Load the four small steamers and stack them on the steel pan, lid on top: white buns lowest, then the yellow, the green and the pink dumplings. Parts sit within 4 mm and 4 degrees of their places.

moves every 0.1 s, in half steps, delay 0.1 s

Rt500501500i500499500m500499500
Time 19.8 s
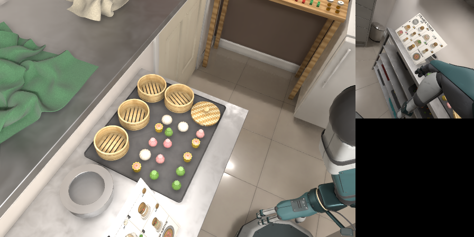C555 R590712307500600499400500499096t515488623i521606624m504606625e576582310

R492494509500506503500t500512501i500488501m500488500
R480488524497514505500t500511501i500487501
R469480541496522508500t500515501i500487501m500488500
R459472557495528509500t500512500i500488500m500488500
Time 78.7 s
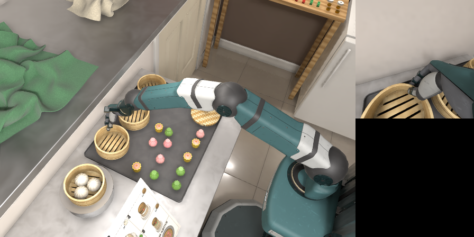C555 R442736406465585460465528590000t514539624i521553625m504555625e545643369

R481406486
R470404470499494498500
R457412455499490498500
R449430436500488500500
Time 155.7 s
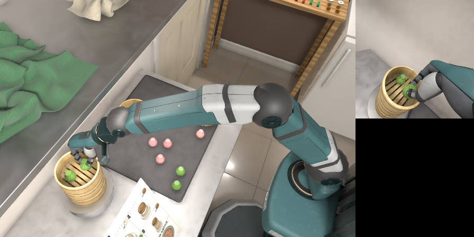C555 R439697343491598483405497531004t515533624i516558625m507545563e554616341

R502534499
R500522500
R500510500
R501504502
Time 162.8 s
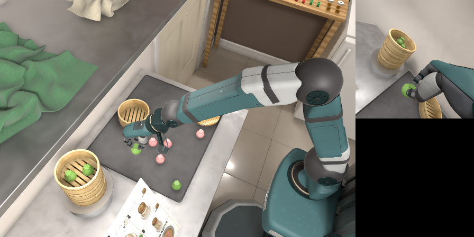C555 R471700363497600501402497521003t515533624i516559626m506545563e574601345

R406436477500492500500
R406438473498492501500
R405442468499492503500
R405448464499492503500
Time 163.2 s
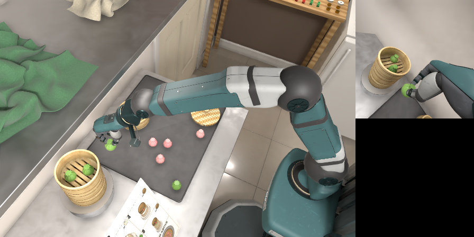C555 R452687357497600500401497515003t515533624i516559626m506545563e565607344

R401458459499492503500
R409482456499492503500
R426516459501492502500
R450538469501494502500
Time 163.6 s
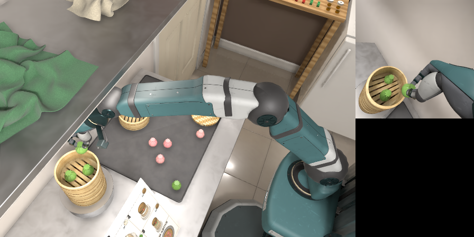C555 R433684349497600500400497509003t515533624i516559626m506545563e551620342

R474546484
R493534493t501509497i502490497
R498516497t500506498i501493498
Rt500505499i501494499m500500502
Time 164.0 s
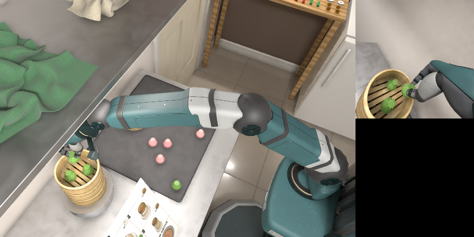C555 R430690347497600500400497508004t515533624i516559626m506545563e548625342

R500500500500500500500m500499503
hold
Rm500499502
hold
R500504500
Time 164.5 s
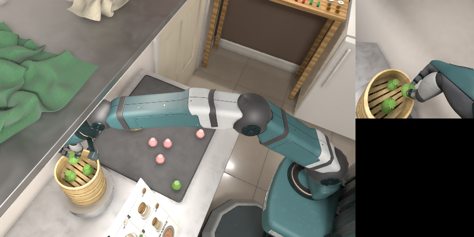C555 R430690347497600500400497508004t515532625i516559626m507544566e548625342

R500526500
R499548498
R497554499
R498546501
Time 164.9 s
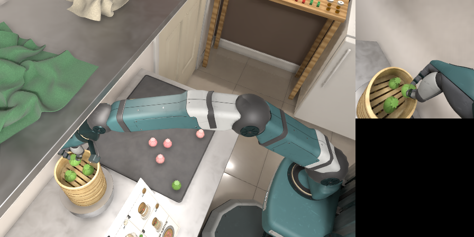C555 R430697347497600500400497508004t515532625i516559626m507544566e546627342

R501534502
R503520501
R500510500
R500504500
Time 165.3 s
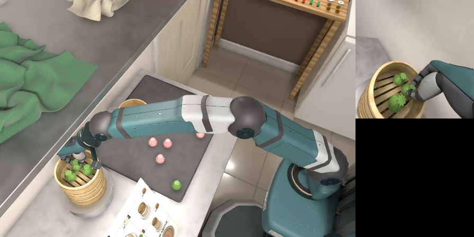C555 R430703347497600500400497508004t515532625i516559626m507544566e545628342

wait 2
Rt500503499i500497499
Rt500499500i500499500
Rt500498500i500502500
Rt500496500i500504500
Rt500494500i499508499m500500502
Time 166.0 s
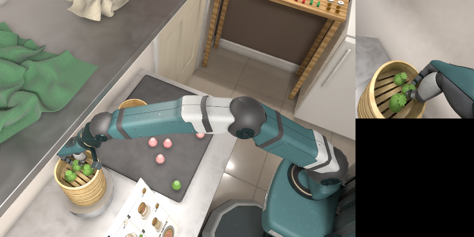C555 R430703347497600500400497508007t515530625i516560626m507544566e545628342

Ri499508499m500499503
Rt500499500i499505500m500498504
Rt500502500i500501500m500499504
R500492500i500499500
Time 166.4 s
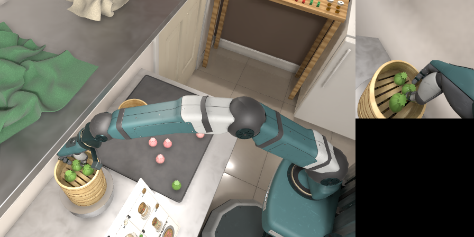C555 R430704347497600500400497508013t515527625i515567626m507542570e545628342

R500480500i500498500m500500502
R503460501m500500502
R504442502m500501502
R521434510500502500500
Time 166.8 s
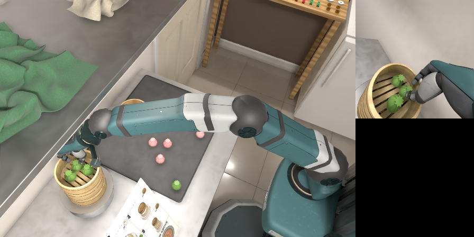C555 R430696347497600500400497508011t515528625i515566626m507542573e547626342

R548438520500504500500
R575460528500506500500m499501501
R594492530500506500500
R600522526501506497500
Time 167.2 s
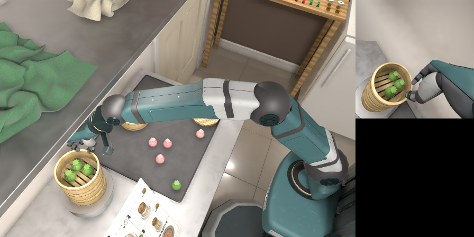C555 R444688352496600500401496511011t515528625i515566626m506543574e559612343

R600538521501506497500
R599546517
R597548513499504498500
R595550507499504498500
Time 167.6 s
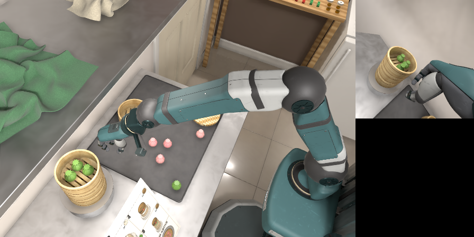C555 R465697355496600500401496515011t515528625i515566626m506544574e571602343

R593554504499504498500
R593556501
R594556499501502497500
R591558495
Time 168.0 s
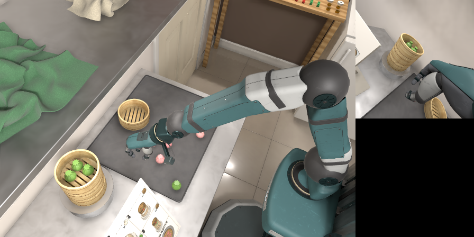C555 R484709355497600500402497517011t515528625i515566626m506544574e579598343

R591560491
R587562486500500500500
R585564483
R577566481
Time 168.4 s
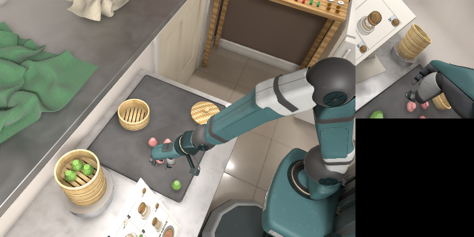C555 R503722353496600501402496517011t515528625i515566626m506544574e582597343

R562564481499498498500
R545556484
R526546489
R514532495500498500500
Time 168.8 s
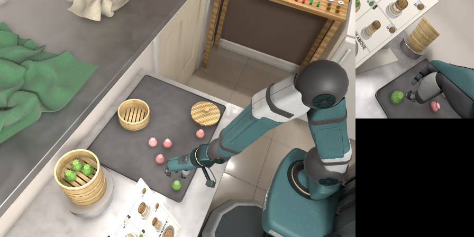C555 R513733349497600500401497517011t515528625i515566626m506544574e576600343

hold
hold
R500500500
hold
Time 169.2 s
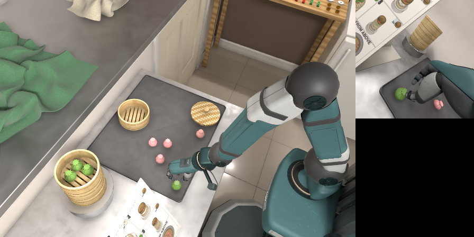C555 R513735349497600501401497516011t515528625i515566626m506544574e574601343

R500512500
R500536500
R500548500
R497546499
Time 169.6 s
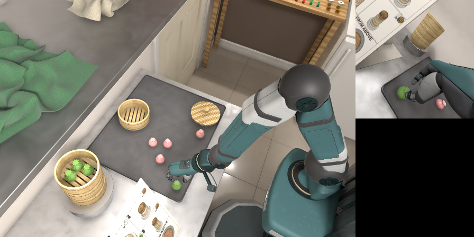C555 R513741349497600500401497516011t515528625i515566626m506544574e568605344

R500530500500500500500
hold
hold
R500500500
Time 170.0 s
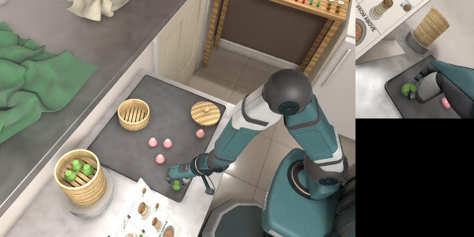C555 R513745349497600500401497516011t515528625i515566626m506544574e564608345

hold
Rt500506500i500494500
hold
Rt500506500i501493500
Rt500506500i500497500
Rt500504498i501495498
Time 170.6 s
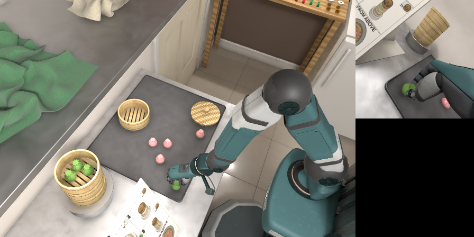C555 R513745349497600500401497516005t515533625i515561626m506544574e564608345

Rt500507497i501491497m500500498
R500494500t501507497m501500497
R500482500t501510497i501490497
R497462499t501512497m500500497
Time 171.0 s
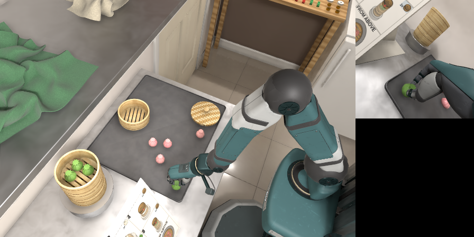C555 R513744349497600500401497516004t515533624i516559626m506544572e565607345

R492444498i502489497m500500497
R475428495500498500500
R457418491500496500500i502488496m500500497
R442414489500494500500
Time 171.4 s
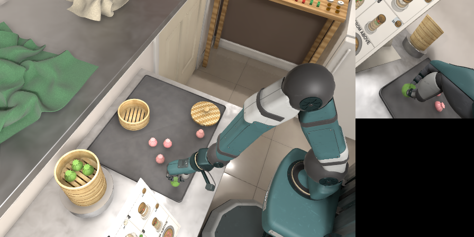C555 R510732348497600500401497515003t515534624i516559626m506544569e577599342

R432416486501494497500t502512496m500500497
R425420483499494498500
R421426484500494500500m500500497
R418428484501494502500
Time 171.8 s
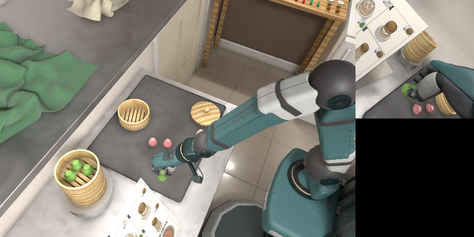C555 R495715346498600500401498511003t515534624i516559626m507544566e583596340

R417430482498494501500
R415432483498496501500t501512497m500501498
R414434481498496501500
R414436481500494500500
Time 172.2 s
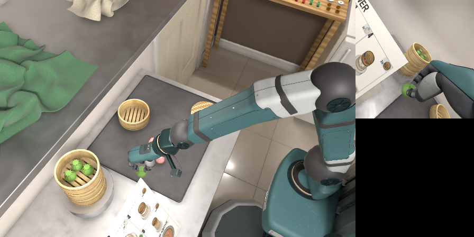C555 R478700342497600500400497507003t515534624i516559626m507545564e579598339

R413438483
R410440482499496503500
R407444481499496503500
R406452480
